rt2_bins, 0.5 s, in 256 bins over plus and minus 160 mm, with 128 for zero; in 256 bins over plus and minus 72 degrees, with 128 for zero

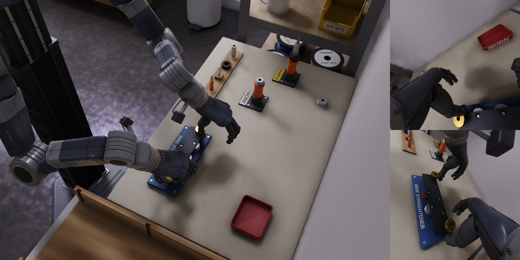R 472 -65 911, 0 0 -100, 62 78 0, 60, tips 15 9 124, 24 84 125, 7 84 125, -9 40 66, -22 39 59. L 499 114 910, 0 0 -100, -93 -36 0, 62, tips 19 -7 124, 24 -84 125, 6 -85 125, -10 -40 66, -22 -39 59. Base. Camera 835 -479 1833, -35 50 -80, 83 55 -2

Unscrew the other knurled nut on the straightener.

0 128 129 128 128 128 128 95 128 128 128 128 128 128 128 128 128 128 128 128 128 128 128 110 145 128 128 128 128 96 126 127 128 128 128 128 128 128 128 128 128 128 128 128 128 128 128 128
